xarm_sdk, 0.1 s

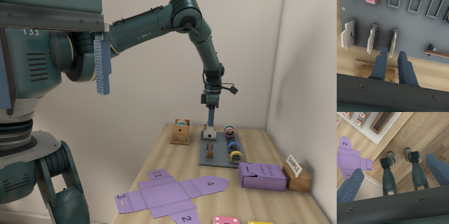R 443 -1 1131, 0 0 -100, 0 -100 0, 110. L 217 658 892, 0 0 -100, 59 -80 0, 19. Base. Camera 748 -107 1186, -69 67 -27, 70 72 2
right.set_servo_cartesian([443.5, -1.3, 1130.7, -180.0, 0.0, 0.0])
right.set_gripper_position(850)
left.set_servo_cartesian([217.3, 658.5, 891.6, -179.8, 0.1, 36.5])
left.set_gripper_position(150)
base.move(0.0, 0.0, 0.0)

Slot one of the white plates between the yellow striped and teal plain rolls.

right.set_servo_cartesian([443.4, -1.2, 1130.7, -180.0, 0.0, 0.0])
left.set_servo_cartesian([217.3, 658.5, 883.5, -179.9, 0.1, 36.5])
base.move(-0.1, 0.0, 0.0)
